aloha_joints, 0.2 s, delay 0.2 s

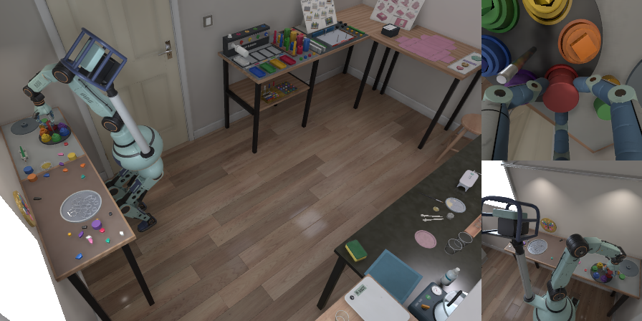R joints 49 11 108 10 53 17, 286 -325 60, 0 -1 -100, 32 -95 1, 34, tips 0 -26 146, 23 11 146, -22 12 144. Torso joints 151. Base. Camera 294 1712 1411, -42 -56 -71, -80 59 1
[0.849, 0.197, 1.882, 0.180, 0.932, 0.302, 0.24, 0.000, -0.026, 0.146, 0.023, 0.011, 0.146, -0.022, 0.012, 0.144, 0.151, 0.000, 0.000, 0.000]

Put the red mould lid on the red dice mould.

[0.854, 0.212, 1.874, 0.186, 0.933, 0.293, 0.14, 0.000, -0.009, 0.139, 0.002, 0.001, 0.136, -0.004, 0.002, 0.137, 0.151, 0.000, 0.000, 0.000]
